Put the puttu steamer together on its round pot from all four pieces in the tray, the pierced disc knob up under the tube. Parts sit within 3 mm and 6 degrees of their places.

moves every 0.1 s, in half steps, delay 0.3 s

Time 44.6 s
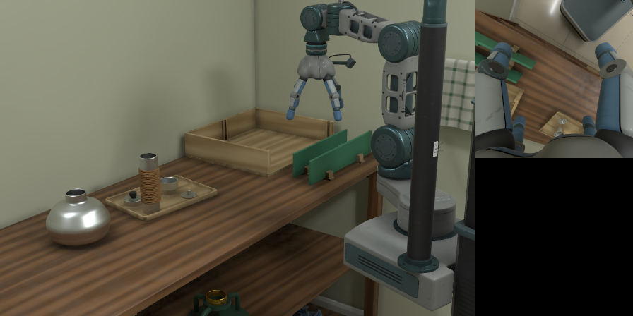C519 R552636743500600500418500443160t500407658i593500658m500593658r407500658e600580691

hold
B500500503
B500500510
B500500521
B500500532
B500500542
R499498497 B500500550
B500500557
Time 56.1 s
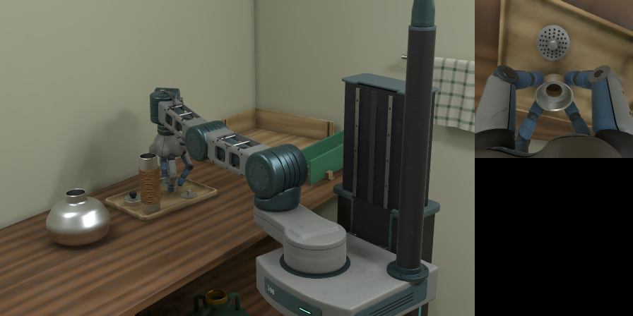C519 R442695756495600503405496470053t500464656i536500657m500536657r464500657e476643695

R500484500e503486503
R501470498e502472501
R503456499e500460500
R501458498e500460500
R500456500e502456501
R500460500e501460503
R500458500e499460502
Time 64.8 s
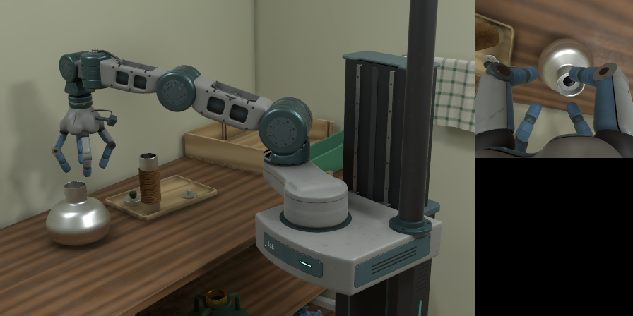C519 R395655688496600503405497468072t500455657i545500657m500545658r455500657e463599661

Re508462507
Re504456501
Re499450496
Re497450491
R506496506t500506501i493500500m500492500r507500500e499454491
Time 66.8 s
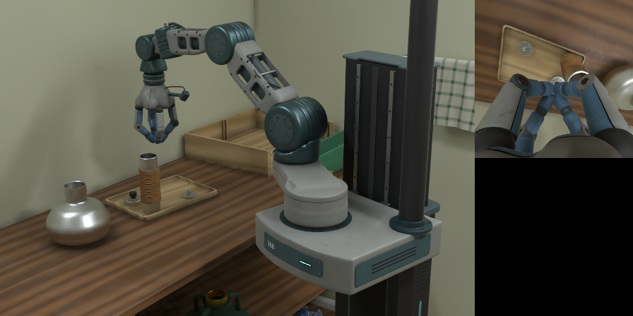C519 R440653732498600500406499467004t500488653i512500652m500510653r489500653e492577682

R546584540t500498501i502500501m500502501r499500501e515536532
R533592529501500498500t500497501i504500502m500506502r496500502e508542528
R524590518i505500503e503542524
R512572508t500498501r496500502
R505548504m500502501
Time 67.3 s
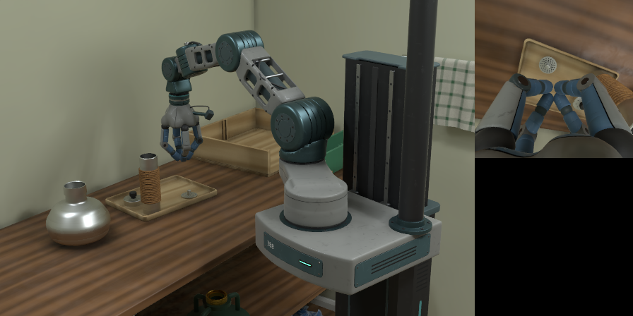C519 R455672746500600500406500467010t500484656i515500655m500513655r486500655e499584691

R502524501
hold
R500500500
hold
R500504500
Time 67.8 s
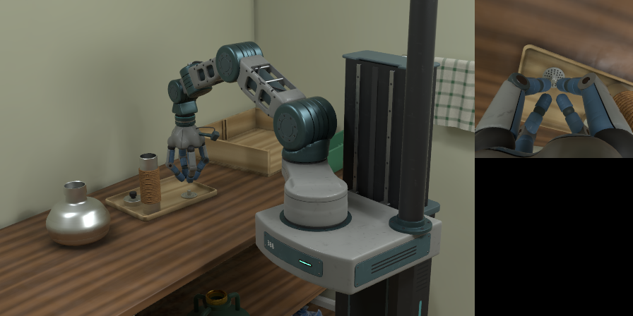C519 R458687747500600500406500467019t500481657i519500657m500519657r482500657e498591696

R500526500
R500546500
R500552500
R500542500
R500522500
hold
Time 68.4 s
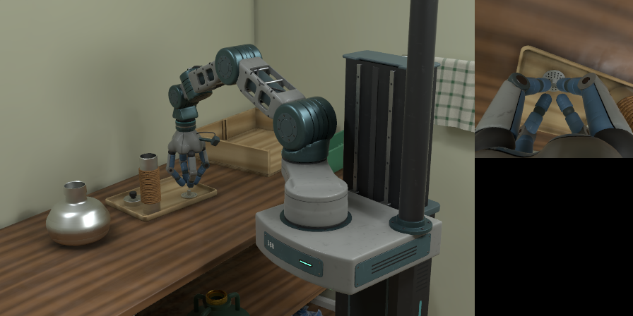C519 R458692747500600500406500467019t500481657i519500657m500519657r481500657e497594696

hold
R501500498t500505500i495500500m500495500r505500500
hold
Rt500505500i495500500m500495500r505500500
Rt500505500i495500500m500495500r505500500
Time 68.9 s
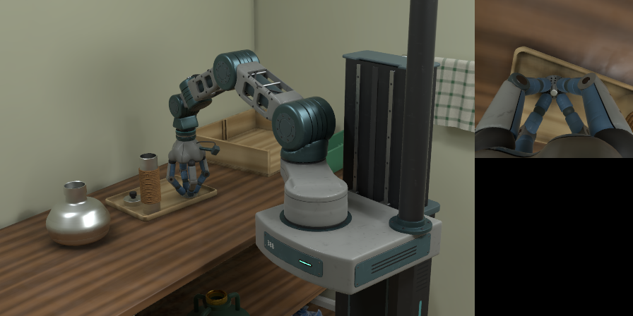C519 R458697748500600500406500467019t500481657i519500657m500519657r482500657e496597697

Rt500501500i499500500m500495500r501500500
Rt500503498i495500497m500495497r505500497
Rt500506496i489500494m500490494r511500494
Rt500510494i484500491m500486491r516500491
Rr515500492
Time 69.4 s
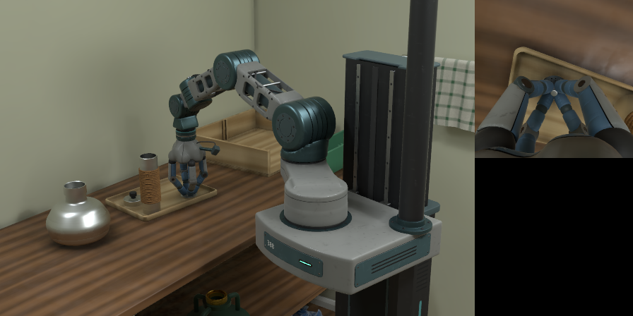C519 R458697747500600500406500467009t500486658i515500658m500514658r486500658e496597697

hold
Rr514500492
Ri486500492
hold
R500494500
R500472500
R496446499
R484424499
R469410498
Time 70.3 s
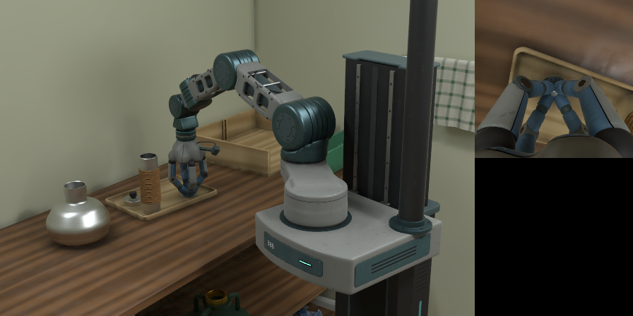C519 R458697747500600500406500467007t500487657i513500657m500513657r488500657e496597697

R453408496e481486486
R440414491
R430422484
R421430477
R418440468
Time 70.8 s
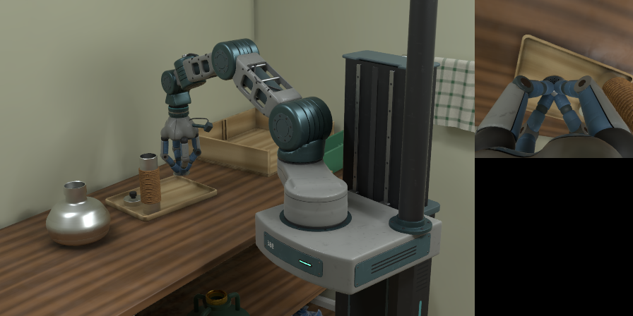C519 R452677747500600500406500467006t500487656i513500657m500513657r488500657e495589694

R417450459
R416462448
R417472438
R421482431e450512465
R426490424
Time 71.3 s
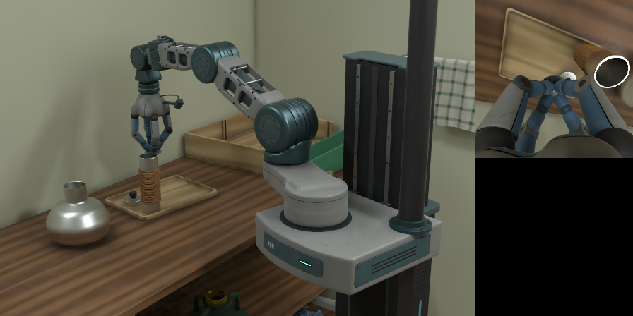C519 R431659740500600500406500467006t500487656i513500657m500513657r488500657e482590688

R433498420
R438502413
R443506410
R446506407
R450508406e477496459
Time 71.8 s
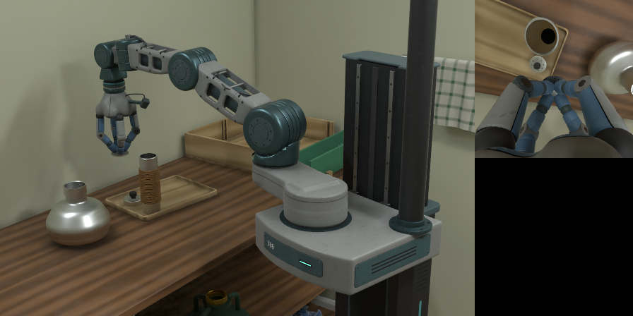C519 R411655722500600500406500467006t500487656i513500657m500513657r488500657e469591678

R453508405
R458508409
R460508414
R469508433
R480510456t500508496m500486492
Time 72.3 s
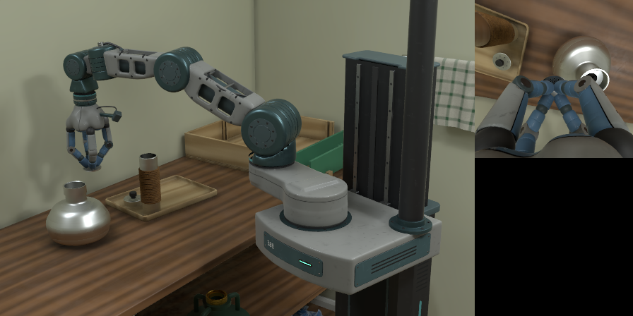C519 R396657697500600500406500467006t500487656i513500657m500513657r488500657e462589666

R492506480
hold
hold
hold
hold
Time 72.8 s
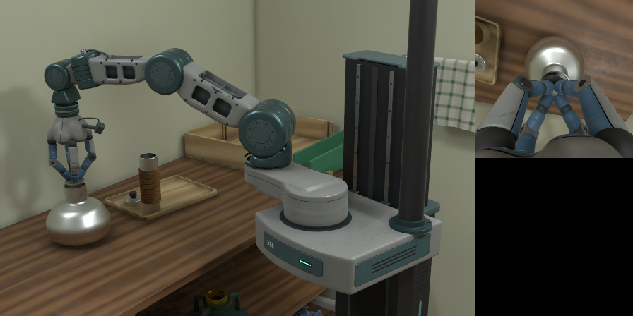C519 R389659682500600500406500467006t500487656i513500657m500513657r488500657e457589659

R500500500
R498504499
R498508499
R500510500
R500510500
R500510500
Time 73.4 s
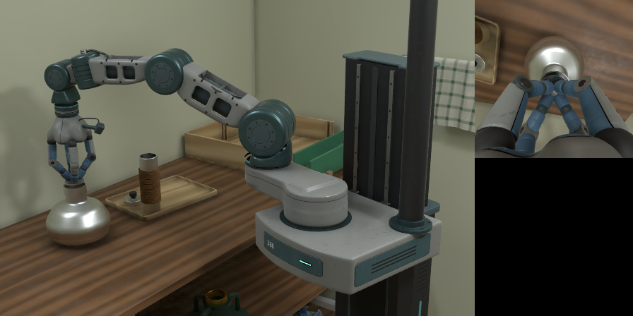C519 R389660682500600500406500467006t500487656i513500657m500513657r488500657e457589659

R501510498
R501510498
R500510500
R500510500
R500510500
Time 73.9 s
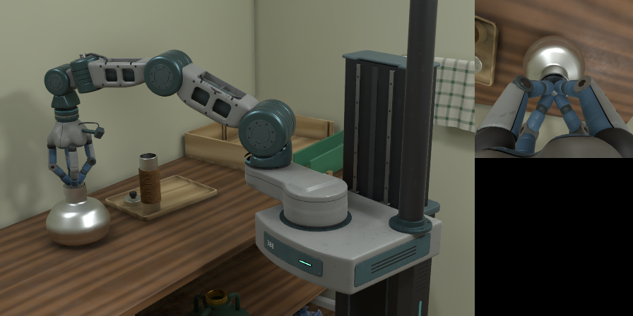C519 R389662682500600500406500467006t500487656i513500657m500513657r488500657e457589659

hold
hold
hold
Rt500505498i490500495m500490495r510500495
Rt500501500i497500499m500497499r503500499
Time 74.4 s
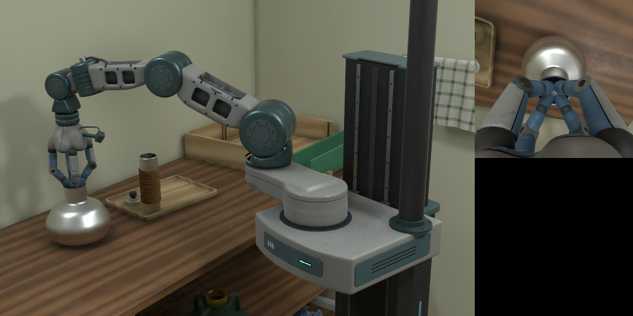C519 R389665682500600500406500467006t500487656i513500657m500513657r488500657e457590659

Rt500499500i501500500m500501500r499500500
Rt500497500i503500500m500503500r497500500
Rt500498499
hold
Rt500499500i501500500m500501500r498500500
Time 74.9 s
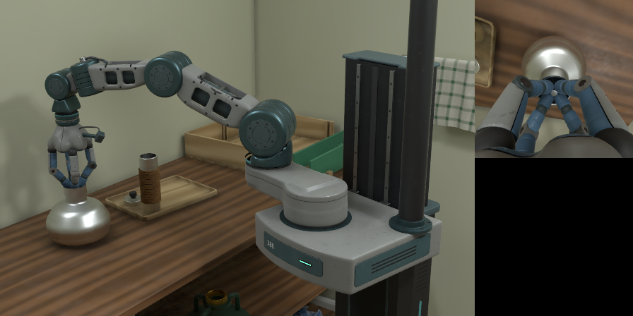C519 R389665682500600500406500467010t500486657i515500658m500515657r486500658e457590659

Ri501500500m500501500
hold
Rm500501500r498500500
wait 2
R500476500
R505454504r498500501e506492502
R528452524t500499500i501500500
R554464547499500502500t500493500i507500500m500507500r494500500
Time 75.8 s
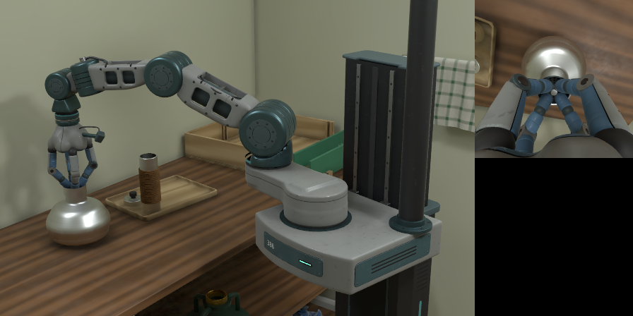C519 R389664682500600500406500467014t500484657i517500657m500517657r483500657e457590659

R572476563501502503500t500481501i519500500m500519501r482500500
R577486567501502503500t500474501i527500500m500528501r473500500
R580492565t500479500m500522500
R581492568499500502500
R579490567501502503500e567480532
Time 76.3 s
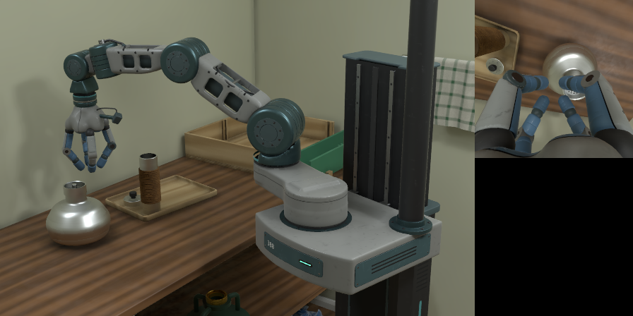C519 R401655692498600501405499468039t500470658i529500658m500528658r471500658e466583663

R579488567501502503500
R577488567501502503500
R570490562
R554498547
R536506531
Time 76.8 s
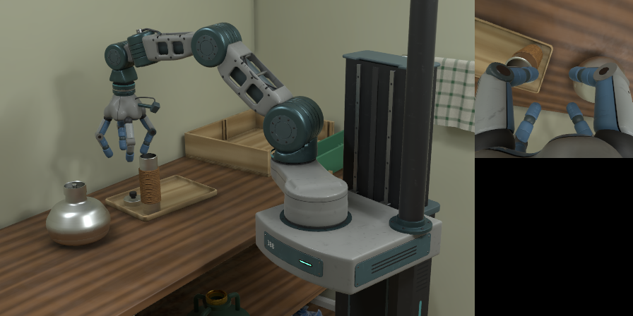C519 R422652710496600502405497469072t500454657i546500657m500546657r454500658e485576672

R517508514
hold
R500500500
hold
R500502500
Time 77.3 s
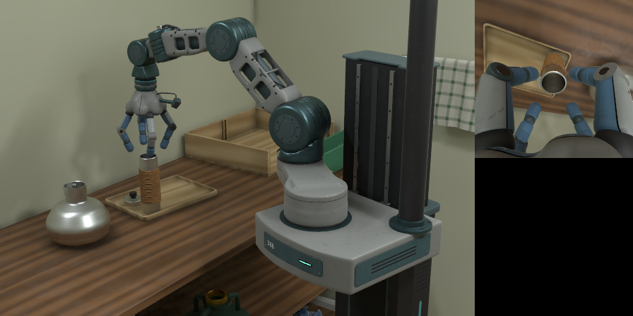C519 R433653719495600502405496469073t500454657i546500657m500546657r454500658e493574676

R500522500
R501546498
R501562498e498522508
R501566498
R502556501
R500544500
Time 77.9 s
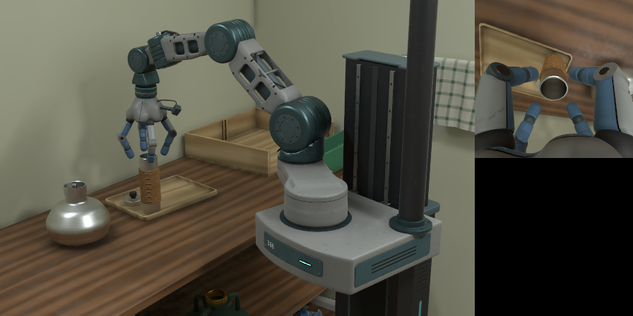C519 R433659719496600502405496469073t500454657i546500657m500546657r454500657e493575677

R500524500
hold
R501500498
Rt500505500i494500500m500494500r506500500
Rt500511500i488500500m500488500r512500500
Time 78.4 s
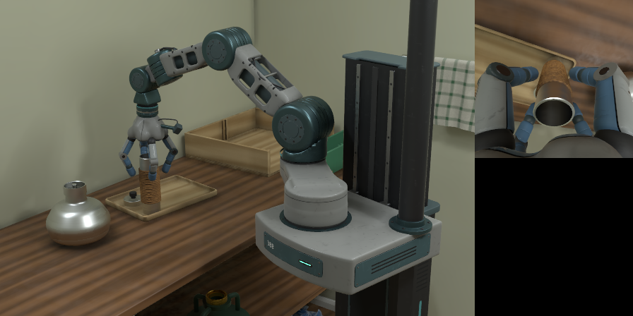C519 R433670719495600502405496469073t500454657i546500657m500546657r454500657e491580679

Rt500511500i488500500m500488500r512500500
Rt500511500i488500500m500488500r512500500
Rt500501500i497500499m500497499r504500499
Rt500507497i488500495m500488495r512500495
Rt500513494i479500491m500479491r521500491
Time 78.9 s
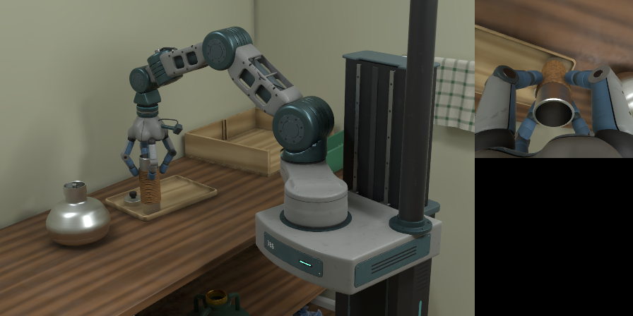C519 R433670719495600502405496469054t500463658i536500658m500536658r463500658e491579679

Rt500514494i478500490m500478490r522500490
Rm500479491
Ri479500491r521500491
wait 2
R500498500
hold
R500496500
hold
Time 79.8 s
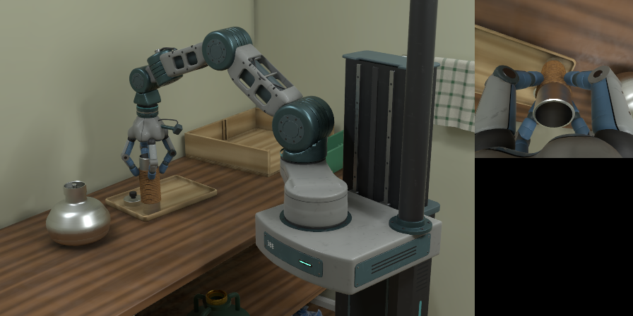C519 R433671719495600502405496469051t500465656i535500657m500535657r465500657e491580679

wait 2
R499476497
R496450494
R479430481
R461422464
R448420454
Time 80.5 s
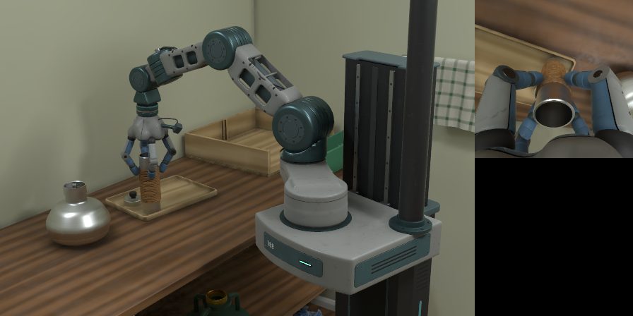C519 R433669719496600502405496469051t500465656i535500657m500535657r465500657e491579678

R444422451
R442424450e467498473
R439428449e460504475
R437434446e452506472
R434440443e445508470
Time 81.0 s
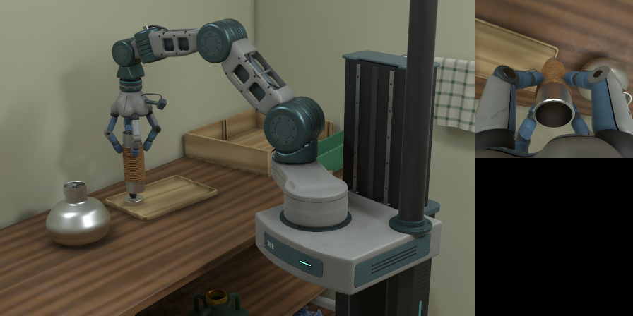C519 R423649710495600502405496469051t500465656i535500657m500535657r465500657e487574672

R431448440e434510462
R427458439e425502447
R429476440e424496436
R434492443e426496428
R449508454e444502440
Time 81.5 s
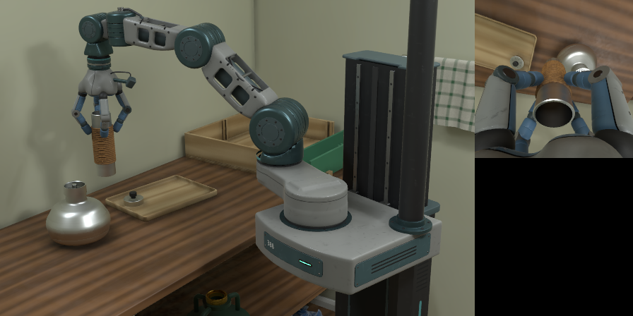C519 R405631695495600502405496469051t500465656i535500657m500535657r465500657e473575664

R466520468e470506467
R485520482e489506488
R496508494e499500497
Re502498501
hold
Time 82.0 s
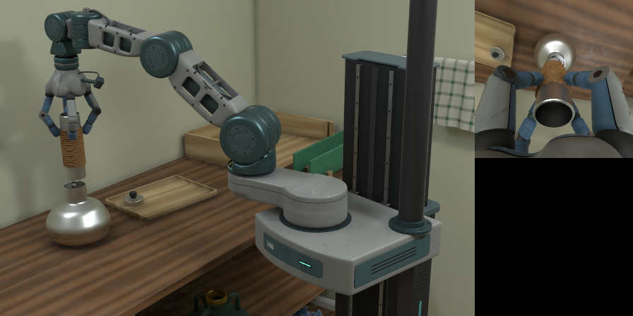C519 R389630682496600502405497469051t500465656i535500657m500535657r465500657e457577651

hold
R501502503
R500504500
R500506500
R500504500
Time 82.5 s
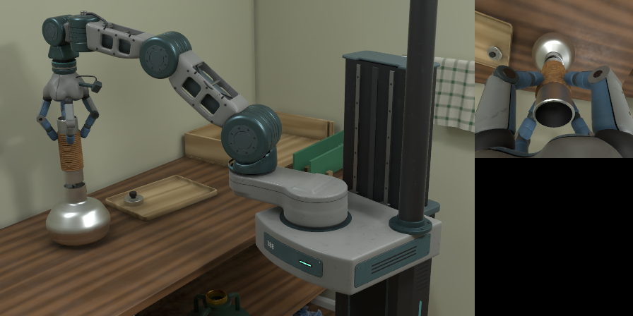C519 R389631681495600502405496469051t500465656i535500657m500535657r465500657e456577650

R500506500
R500508500
R501510498
R500508500
R500508500
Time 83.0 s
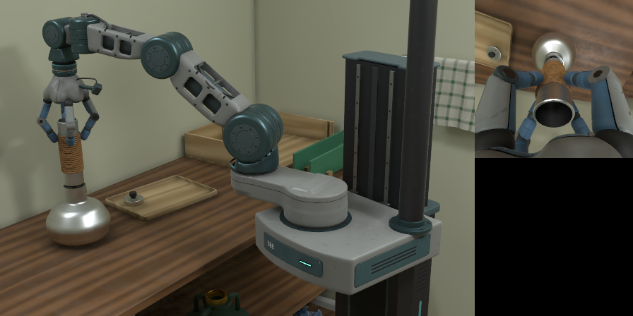C519 R389633682495600502405496469051t500465656i535500657m500535657r465500657e457578651

R500508500
R502510501
R501510498
hold
R500500500
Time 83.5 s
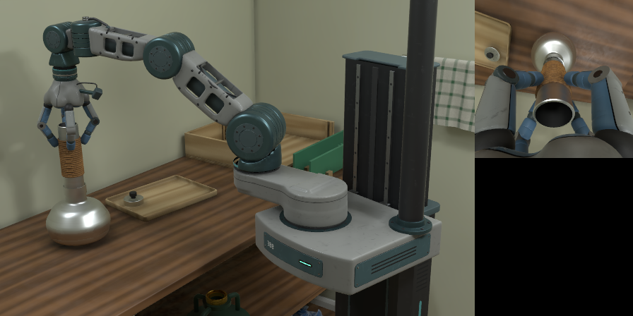C519 R389636682496600502405496469051t500465656i535500657m500535657r465500657e458578653

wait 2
Rt500512496i480499492r520499492
R502500501t500506499i490500497m500490497r510500497
Rt500499500i501500500m500501500r499500500
Rt500498500i502500500m500502500r498500500
Rt500496500i504500500m500504500r496500500
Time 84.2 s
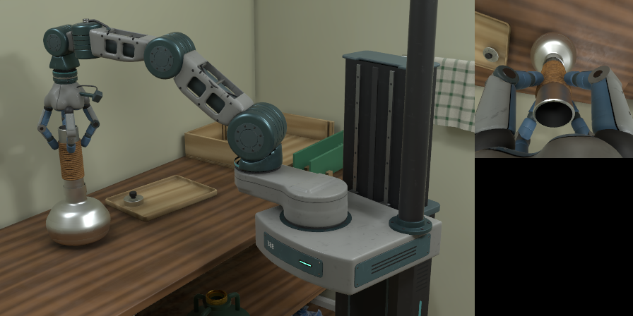C519 R389637681495600502405496469051t500464656i535500657m500535657r465500657e459578653

Rt500491500i510500500m500510500r491500500
Rr491500500
Ri506500500r494500500
hold
hold
hold
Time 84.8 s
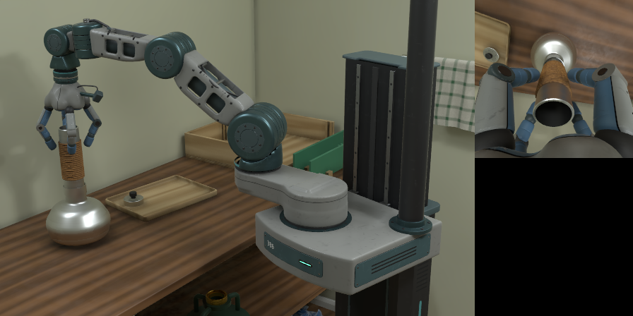C519 R389637682495600502405496469070t500455657i544500657m500544657r456500657e459578654

hold
hold
R500502500
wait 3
R501472498504500506500
R501446498506500513500
R503436499
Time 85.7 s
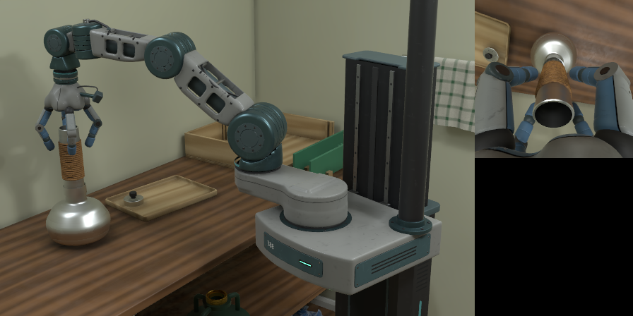C519 R389638682495600502405496469074t500454657i546500657m500547657r453500657e459578654

R503444503503500505500
R497448501
R501450498503500503500e481490460
R503466499e491488470
R503488499502500501500e502490486
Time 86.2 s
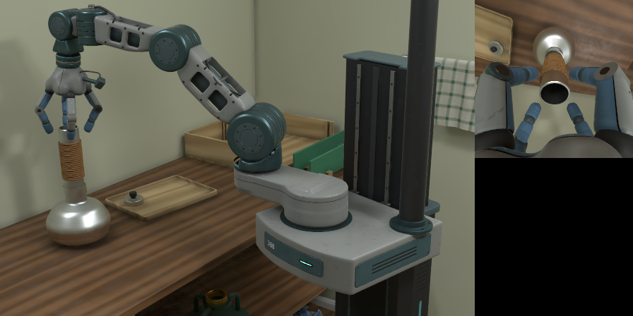C519 R389626682489599505405491469074t500454657i546500657m500547657r453500657e461573651

Re507494498
R502498501t500502500i497500500m500497500r503500500
R503462509501500503500t500511500i488500500m500488500r512500500e505504518
R508422520503500505500e496518532
R527432546504500506500t500511500i488500500m500488500r512500500e502514539
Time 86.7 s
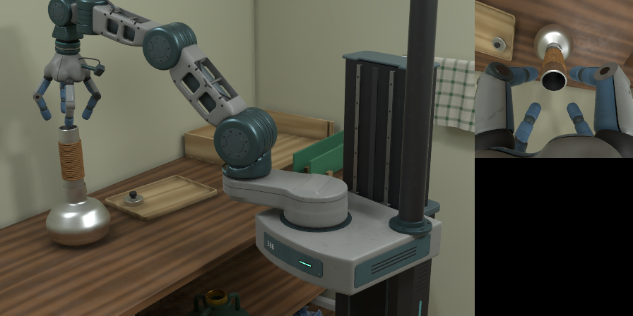C519 R389619682487599506406490468074t500454657i546500657m500547657r453500657e460571645

R536476566t500511500i488500500m500488500r512500500e517506539
R539528575500500500500t500511500i488500500m500488500r512500500e532492538
R536566572499502497500t500501500i497500499m500497499r503500499e540490540
R532586563499502496500t500505498i491500496m500491496r509500496e546502554
R530592558499500496500t500501500i499500500m500499500r501500500e542514560
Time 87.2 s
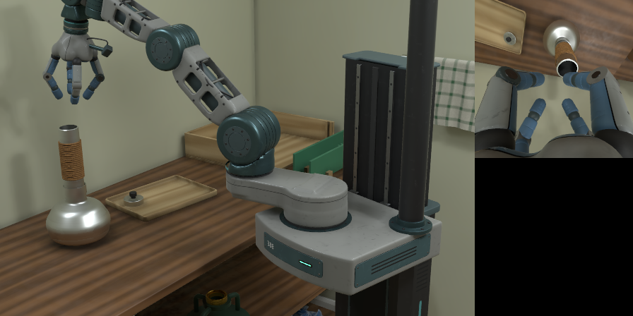C519 R394607690484598509406488468044t500468657i531500657m500532657r468500657e461573653

R529594555497500497500t500506498i491500497m500491497r509500497
R526596550497500497500t500510496i485500494m500485494r515500494
R526598550497500497500t500512495i481500491m500481491r519500491
R526598550497500497500t500496503i506500504m500506504r494500504
R526598550t500494503i507500504m500506504r493500504
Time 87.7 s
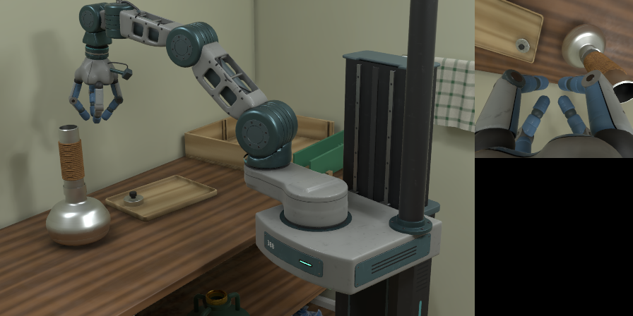C519 R402629708488599508405491469028t500476656i522500656m500523656r478500656e471575666

R526596550t500494504i511500505m500510505r489500505
R528596551i506500503r494500503
R529596553t500499501
R529594555501500503500r498500501
R527588553e511546537
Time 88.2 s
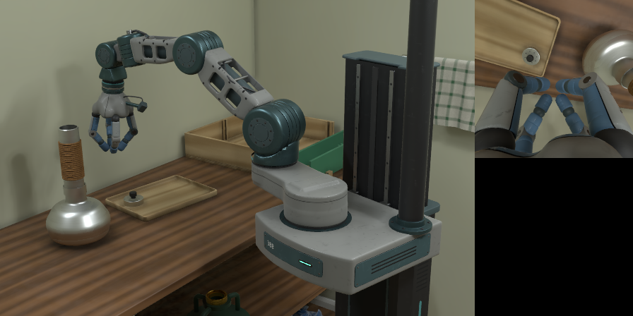C519 R409655721490599505405492469022t500478656i518500655m500519656r481500655e474582675

R522572543501502503500
R516554530
R508530515501500503500
R503510505
hold
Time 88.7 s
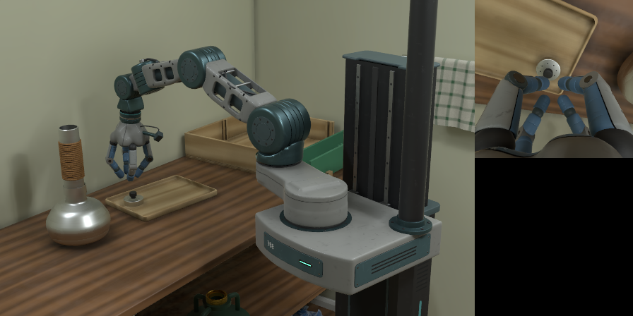C519 R417679735489599505405491469026t500477657i522500658m500522657r477500657e475593685

hold
R498500499
hold
R500508500
R500530500
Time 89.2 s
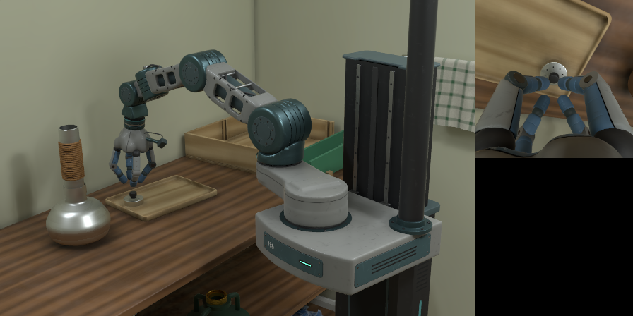C519 R418683736488599506405490469026t500477657i523500658m500522657r477500657e476595687

R500548500
R500552500
R500540500
R500520500
hold
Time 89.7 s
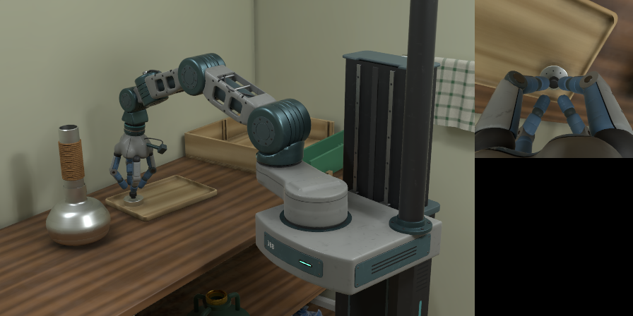C519 R418689737488599506405491469026t500477657i523500658m500522657r477500657e475598687

Rt500503500i497500500m500497500r504500500
Rt500504500i495500500m500496500r505500500
Rt500504500r505500500
Ri498500500m500496500r504500500
Ri497500498m500498499r503500498
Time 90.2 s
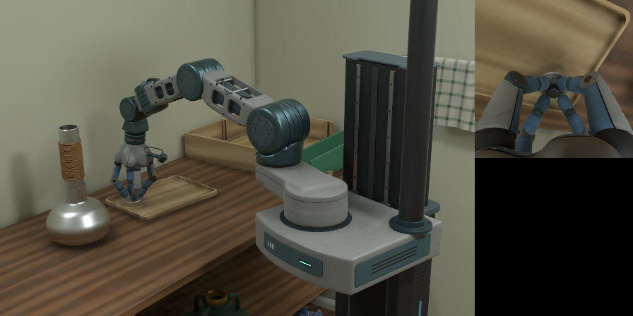C519 R417694736488599506405490469025t500478657i522500657m500522657r478500658e474600688

Rt500505497i491500495m500493496r508500495
Rt500509496i486500493m500488494r513500493
Rt500509496i485500493m500488494r514500493
Rt500508496
hold
hold
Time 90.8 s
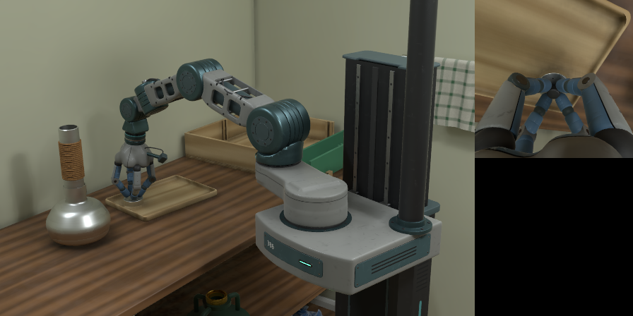C519 R418694737488599506405491469016t500482657i518500657m500517656r483500657e474601688

R501476498
R499448496
R496422486
R491406474e511448478
R488400467e513448473
R488398465e509452471
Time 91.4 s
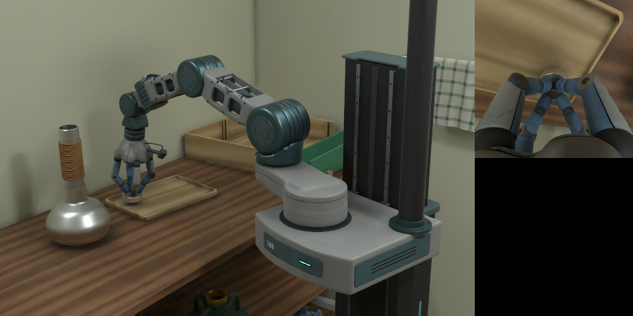C519 R417689736488599506405490469016t500482656i517500657m500517656r483500657e474597687

R485400462e505456470
R482402458e502462469
R482402458e498468472
R480404456499500497500
R477404455
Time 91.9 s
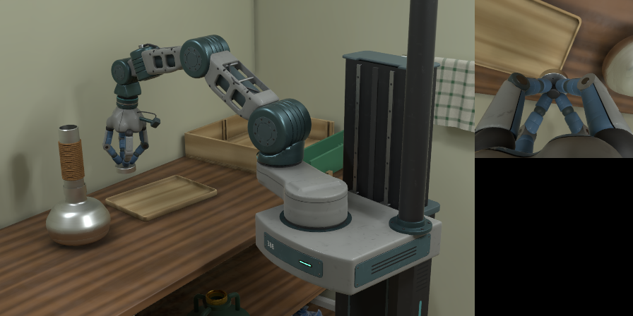C519 R414663728488599506405490469016t500482656i517500657m500517656r483500657e477583680

R475410452
R477422455
R479436460
R478446464
R484462472e475494479
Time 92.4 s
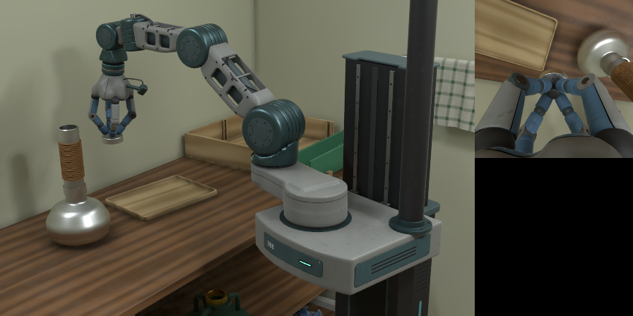C519 R409638716489599506405491469016t500482656i517500657m500517656r483500657e476576672

R489476482501498498500e476490476
R488482490e484506484
R490480486e487520500
R494480479497500501500e491518495
R491482476e490504486
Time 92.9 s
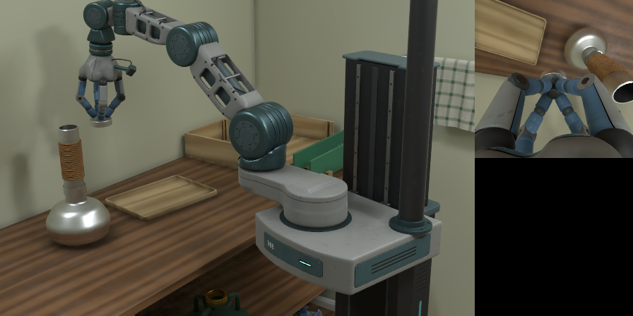C519 R404625708489599506405492469016t500482656i517500657m500517656r483500657e470574666

R490484478
R489482482
R477470461
R461460433
R451470415
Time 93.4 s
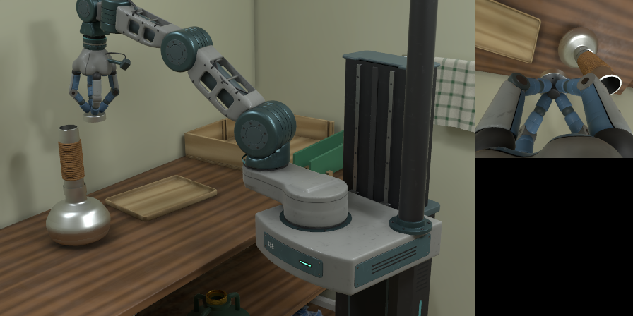C519 R401620703489599506406491468016t500482656i517500657m500517656r483500657e467576664

R455490416
R467510439
R481524462e501494490
R491520482e508498501
hold
